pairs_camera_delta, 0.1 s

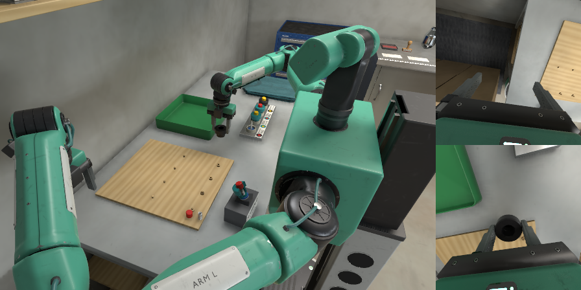R 13 -70 1169, -1 80 60, 92 24 -30, 53. L -334 133 626, -3 80 60, 35 -56 75, 110. Camera 767, 2 -80 -60

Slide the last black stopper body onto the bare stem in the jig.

R: position x=+42 y=-24 z=+32 rotation rx=+0.2 ry=+0.2 rz=-0.2 grip=-9 | L: position x=+0 y=+0 z=+0
